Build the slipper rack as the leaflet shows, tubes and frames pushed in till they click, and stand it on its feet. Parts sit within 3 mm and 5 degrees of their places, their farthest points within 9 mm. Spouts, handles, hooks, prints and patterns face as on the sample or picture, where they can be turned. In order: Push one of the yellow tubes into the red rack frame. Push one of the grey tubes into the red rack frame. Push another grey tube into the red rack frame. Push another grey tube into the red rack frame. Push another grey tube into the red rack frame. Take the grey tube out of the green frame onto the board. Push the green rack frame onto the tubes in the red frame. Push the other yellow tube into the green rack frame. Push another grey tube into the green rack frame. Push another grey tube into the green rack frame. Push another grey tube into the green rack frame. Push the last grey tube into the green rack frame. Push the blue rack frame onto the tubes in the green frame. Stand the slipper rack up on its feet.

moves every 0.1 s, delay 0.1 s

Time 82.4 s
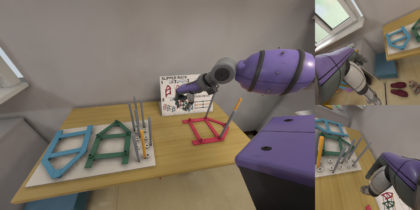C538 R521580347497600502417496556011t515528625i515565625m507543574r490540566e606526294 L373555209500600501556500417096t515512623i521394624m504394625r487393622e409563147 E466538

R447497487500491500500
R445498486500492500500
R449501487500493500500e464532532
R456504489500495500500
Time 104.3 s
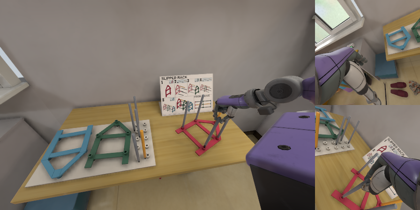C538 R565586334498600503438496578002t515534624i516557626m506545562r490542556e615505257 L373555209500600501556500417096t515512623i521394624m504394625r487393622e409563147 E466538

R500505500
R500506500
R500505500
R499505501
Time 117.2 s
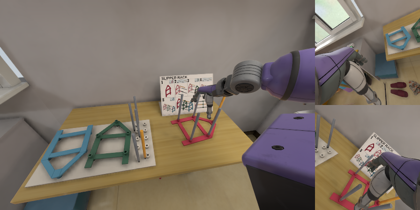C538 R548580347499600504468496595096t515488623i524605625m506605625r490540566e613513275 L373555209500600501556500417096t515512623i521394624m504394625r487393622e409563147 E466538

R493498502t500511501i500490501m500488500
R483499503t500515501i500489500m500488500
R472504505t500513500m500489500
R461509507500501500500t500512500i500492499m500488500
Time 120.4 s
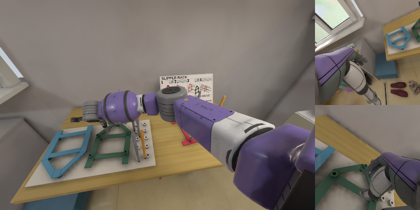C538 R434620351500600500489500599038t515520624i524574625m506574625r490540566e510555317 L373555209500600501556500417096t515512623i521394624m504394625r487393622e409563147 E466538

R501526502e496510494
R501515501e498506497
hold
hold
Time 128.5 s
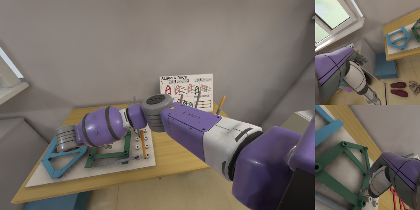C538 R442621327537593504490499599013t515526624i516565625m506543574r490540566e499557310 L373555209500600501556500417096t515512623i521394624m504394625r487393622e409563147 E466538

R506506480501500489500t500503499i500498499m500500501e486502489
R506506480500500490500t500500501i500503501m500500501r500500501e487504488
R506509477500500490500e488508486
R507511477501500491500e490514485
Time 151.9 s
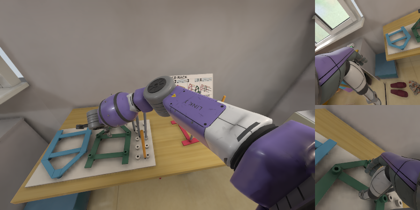C538 R434629352500600500490500599045t515518624i524578625m506578625r490540566e503546316 L373555209500600501556500417096t515512623i521394624m504394625r487393622e409563147 E466538

R500515500t500502500i500495500m500496500
R500514500m500498500
R500515500
R500513500
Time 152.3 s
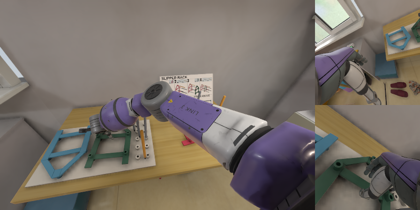C538 R434634352500600500490500599039t515520624i524574625m506574625r490540566e502549315 L373555209500600501556500417096t515512623i521394624m504394625r487393622e409563147 E466538

R500510500t500503500i500498500m500499500
R500506500t500501500i500500501
Ri500501500
Rt500499500i500501500
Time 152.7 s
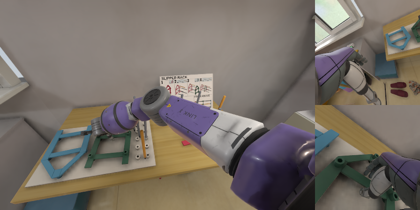C538 R434638352500600500490500599037t515521624i524573626m506573625r490540566e501552314 L373555209500600501556500417096t515512623i521394624m504394625r487393622e409563147 E466538

hold
Rt500503500i500496500m500498501
R500500500t500505500i500495500m500496501
Rt500505500i500494500m500495500
Rt500505500i500494500m500494500
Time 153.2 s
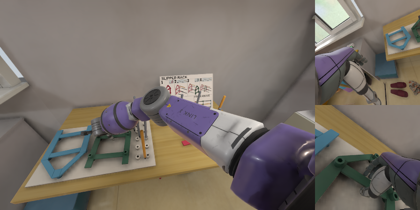C538 R434638352500600500490500599029t515525624i524569626m506569626r490540566e501552314 L373555209500600501556500417096t515512623i521394624m504394625r487393622e409563147 E466538

Rt500504500i500494500m500494500
Rt500504500i500494500m500495500
Rt500500499i500499500m500494500
Rt500505499i499497499m500497499
Rt501513497i499494498m500495498r500500498
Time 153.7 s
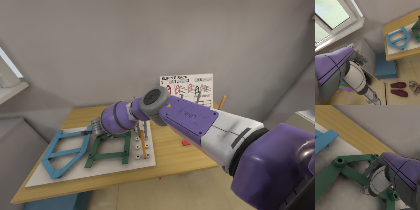C538 R434638352500600500490500599022t515527624i524564626m506563626r490540566e501552314 L373555209500600501556500417096t515512623i521394624m504394625r487393622e409563147 E466538

Rt502521494i499491497m500493496r500500497
R500499500t502521494i499490497m500491496
R500494500i498489497m500490496r500500497
R500486500t502520494r500500497
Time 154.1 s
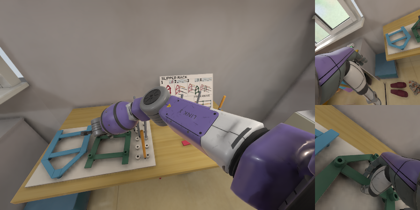C538 R434638351500600500490500599019t515529624i524563625m507563625r490540563e501552314 L373555209500600501556500417096t515512623i521394624m504394625r487393622e409563147 E466538

R500474501m499490496
R500463500t502521493r500500497e507474509
R500453500e508468510
R500447500499502500500e509466509
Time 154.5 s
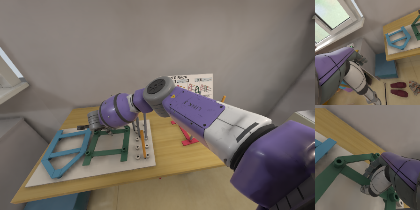C538 R434626352500600501490499599019t515528625i523562626m506563625r490540559e503546317 L373555209500600501556501417096t515512623i521394624m504394625r487393622e409563147 E466538

R502446500499505500500i499490497r500501498e507467507
R502444499499506500500
R503444499499508500500
R503443499499509499500r500501499
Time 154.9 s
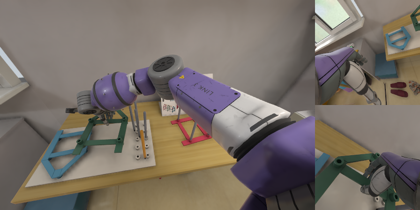C538 R435600351500600500498500600019t515528625i524562626m506563625r490541557e508529320 L373555209500600501556500417096t515512623i521394624m504394625r487393622e409563147 E466538

R504444499499510499500e501469497
R506445499499510500500e503469497
R508444498500511500500e503471496
R511444497500512500500e505471495
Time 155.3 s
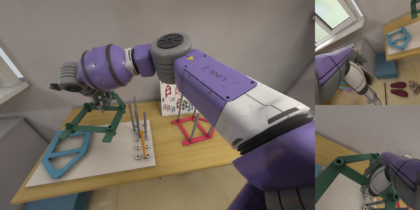C538 R437580351500600499511501599019t515528625i524562626m506563625r490542556e509519319 L373555209500600501556500417096t515512623i521394624m504394625r487393622e409563147 E466538

R515447496499512500500
R521452495499512500500
R533464492499513500500
R544481491499514499500
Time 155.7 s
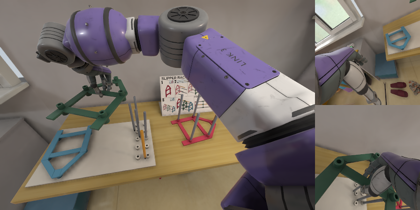C538 R446558349499600499530501595019t515528625i524562626m506563625r490542556e515506318 L373555209500600501556500417096t515512623i521394624m504394625r487393622e409563147 E466538

R552497495499514499500e538492508
R554506501499514500500e541496509
R555510508499514500500e541495506
R554509514499515500500e540494503
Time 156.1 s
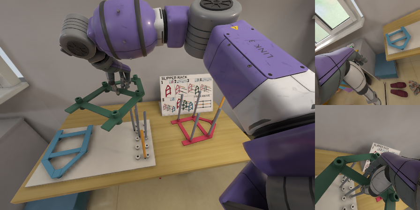C538 R465558348499600499547501588019t515528625i524562626m506563625r490542556e527505321 L373555209500600501556501417096t515512623i521394624m504394625r487393622e409563147 E466538

R551510519498514500500
R550507522499514500500
R550509524499514500500
R549508526500514500500e532507500
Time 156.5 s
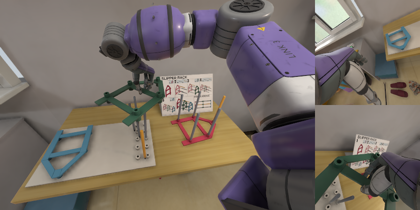C538 R489562357498600498566503575019t515528625i524562626m506563625r490542556e547506323 L373555209500600501556500417096t515512623i521394624m504394625r487393622e409563147 E466538

R548507526500514500500
R548506525500514500500
R549507524499513500500
R552507523499513500500e528510496
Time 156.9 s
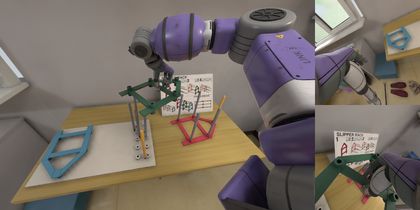C538 R510566368497600498579503561019t515528625i524562626m506563625r490542556e559510323 L373555209500600501556500417096t515512623i521394624m504394625r487393622e409563147 E466538

R551506519500512500500e528508494
R552506516500512500500e527507493
R554505514500511500500t501522493m500492497r500501499
R555506511500511500500
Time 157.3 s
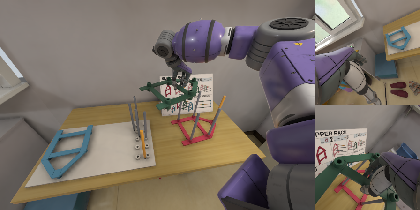C538 R532568375497600498589504546019t515528625i524563626m506563625r490542556e571513320 L373555209500600501556501417096t515512623i521394624m504394625r487393622e409563147 E466538

R555506505500510500500
R555505501500509500500
R555505499500508500500
R554507498500507500500
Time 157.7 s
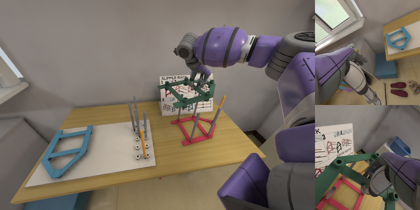C538 R552571377497600498593504535019t515528625i524562626m507563625r490543555e581518316 L373555209500600501556500417096t515512623i521394624m504394625r487393622e409563147 E466538

R547511498500505500500
R538514498500503500500
R522515499
R510513499
